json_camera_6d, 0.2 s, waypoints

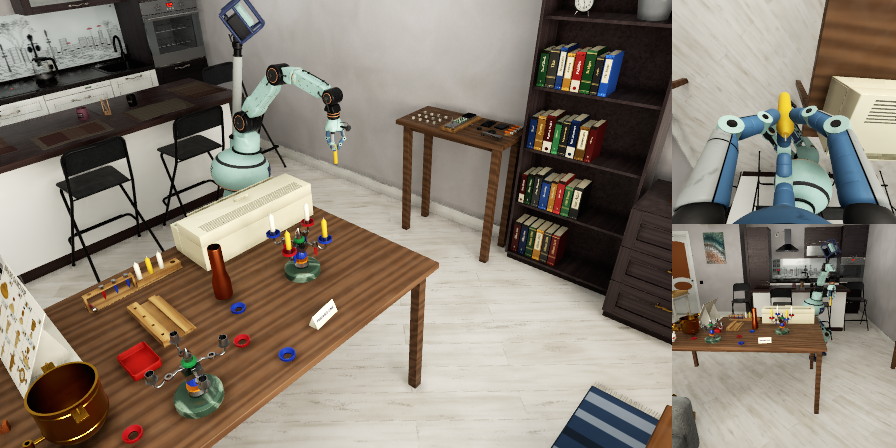R -4 -374 2401, 5 86 51, -94 21 -26, 14, tips 0 -13 146, 13 8 146, -14 8 146. Base. Camera 1230, -6 -85 -52
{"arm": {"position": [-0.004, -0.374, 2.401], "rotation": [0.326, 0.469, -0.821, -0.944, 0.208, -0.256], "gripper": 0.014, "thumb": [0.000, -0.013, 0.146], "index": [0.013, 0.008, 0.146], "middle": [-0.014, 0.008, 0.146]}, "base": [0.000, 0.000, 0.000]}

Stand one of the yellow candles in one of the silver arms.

{"arm": {"position": [-0.006, -0.373, 2.400], "rotation": [0.326, 0.471, -0.820, -0.944, 0.212, -0.253], "gripper": 0.000, "thumb": [0.000, -0.002, 0.140], "index": [-0.003, 0.000, 0.136], "middle": [0.002, 0.001, 0.137]}, "base": [0.004, 0.000, -0.009]}
